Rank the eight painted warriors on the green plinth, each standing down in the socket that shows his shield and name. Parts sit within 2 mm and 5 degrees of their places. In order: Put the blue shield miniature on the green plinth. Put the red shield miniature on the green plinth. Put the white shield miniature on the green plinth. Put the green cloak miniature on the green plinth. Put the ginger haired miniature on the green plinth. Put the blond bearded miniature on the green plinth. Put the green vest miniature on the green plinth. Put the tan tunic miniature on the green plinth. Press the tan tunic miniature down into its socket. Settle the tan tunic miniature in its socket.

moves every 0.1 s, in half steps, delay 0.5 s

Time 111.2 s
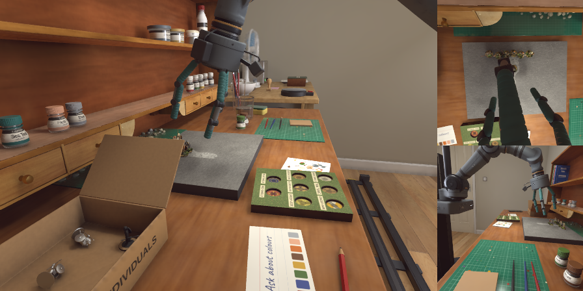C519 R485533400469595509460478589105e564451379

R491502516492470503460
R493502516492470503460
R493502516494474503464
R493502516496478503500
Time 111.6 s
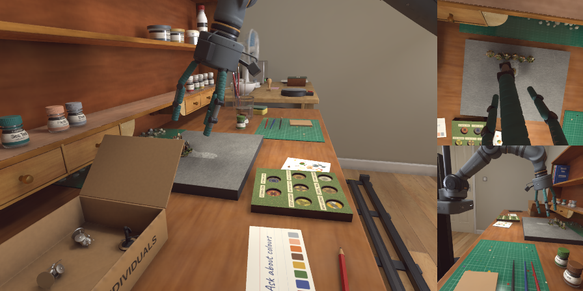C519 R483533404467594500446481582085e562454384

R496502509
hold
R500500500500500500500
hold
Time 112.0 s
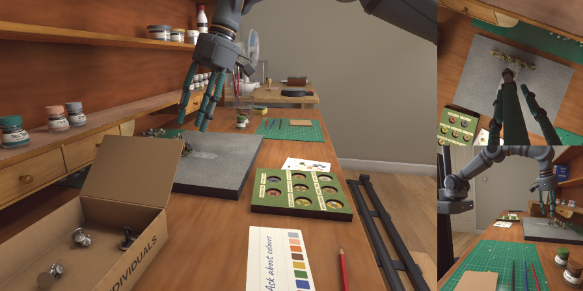C519 R482534407467593487428484568049e559461391

R498500500
hold
hold
hold
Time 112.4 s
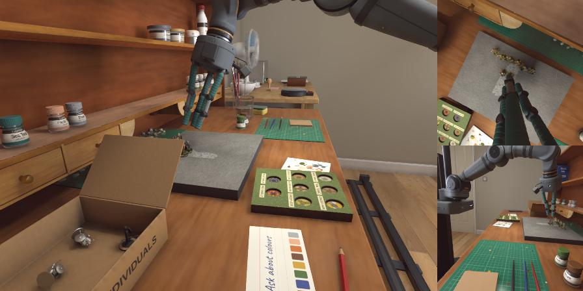C519 R481534409468593482422485561022e556465394

hold
hold
R500500502
hold
hold
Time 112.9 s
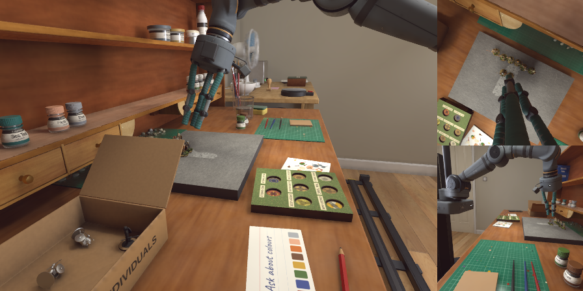C519 R480534409468593482422485561022e556466394

hold
R502508502
R502516502
R496528499
R487536494
R486538492
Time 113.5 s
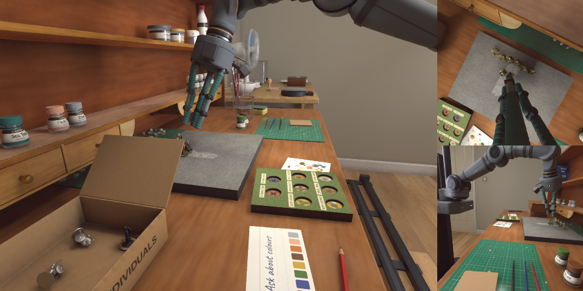C519 R481534410468593482422485561022e556466394

R488532492
R491526496
R493518497500500500500
R496508499
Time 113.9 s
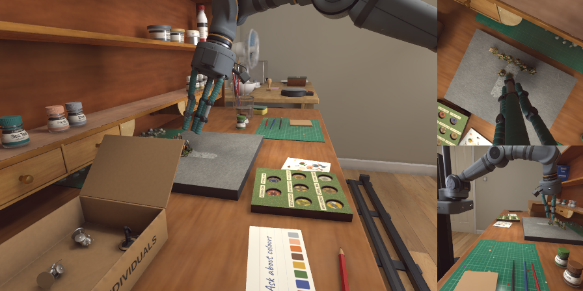C519 R480539410468593482422485561022e556467395

R498502500
hold
hold
R500500500500500500487
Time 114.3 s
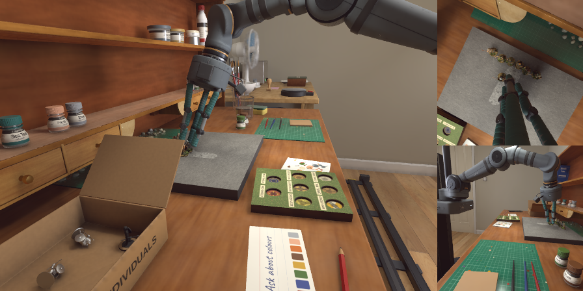C519 R478545408468593482422485561022e553470395

hold
hold
hold
hold
hold
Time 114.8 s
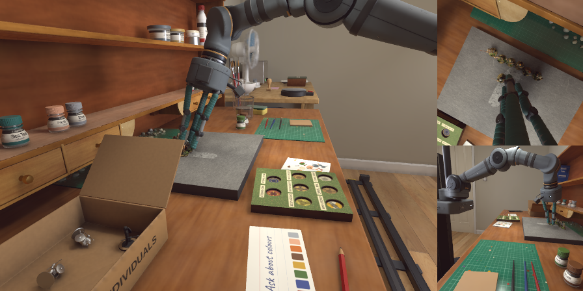C519 R477546408468593482422485561022e553471394

R500500500500500500495
R500496502
R502494502
R504488501
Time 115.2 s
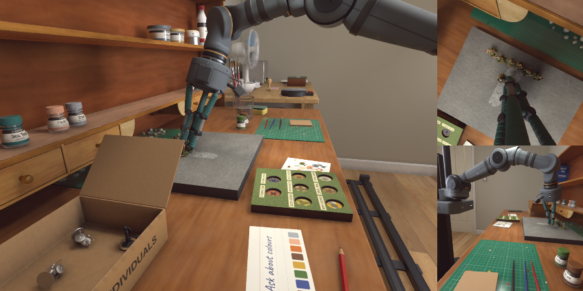C519 R477546408468593482422485561014e553471394

R505484503
R505488503
hold
R500500500
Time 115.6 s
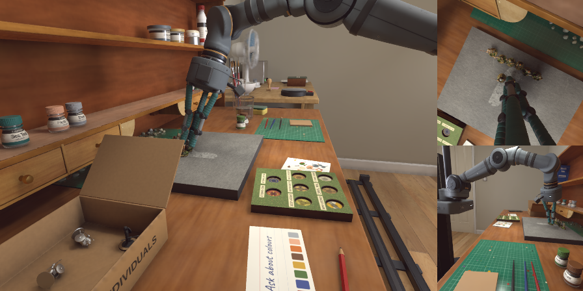C519 R477546408468593482422485561013e553471394

hold
R500498500
R505486503
R509470504
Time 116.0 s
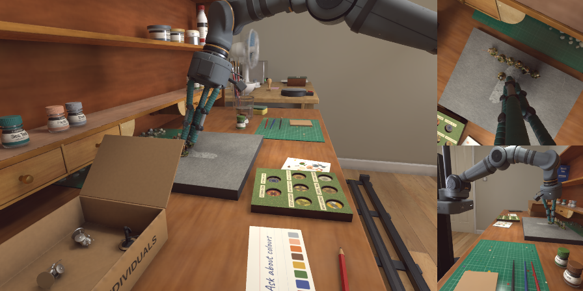C519 R478543409468593482422485561013e554470395

R522452500498506498500
R537446489497516494500
R544462476494540487500e539448479
R544484461488562480500
R537498461488570478500
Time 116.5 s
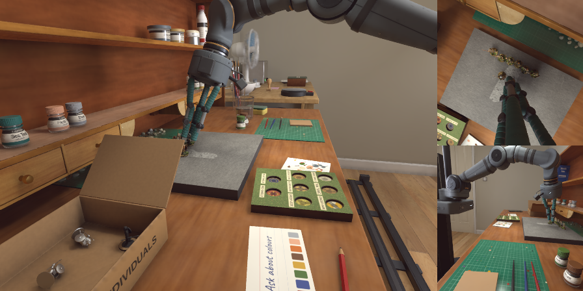C519 R479541409468593482422485561013e554469395

R532502466488574480500
R532502466490576481500
R533500468491576483500
R532500466493578483500
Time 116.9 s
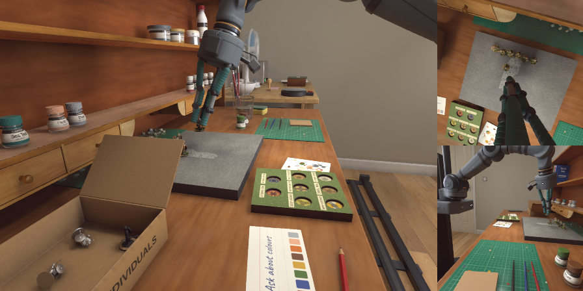C519 R487532406470594485437492578013e561459392

R530502466495578485500
R531502468495578487500
R533500468496578491500
R533500468499578492500
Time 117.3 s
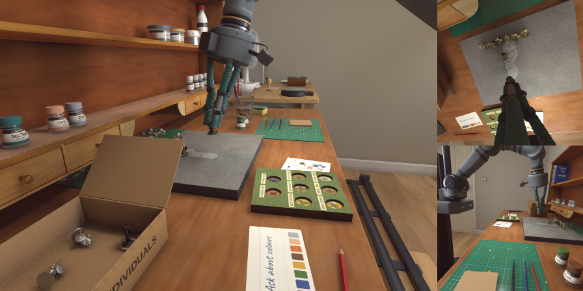C519 R494532398476597493489504599013e566451384

R533500468501578492500
R531502468501578494500
R531502468503580495500
R533500468506580497500e507494470
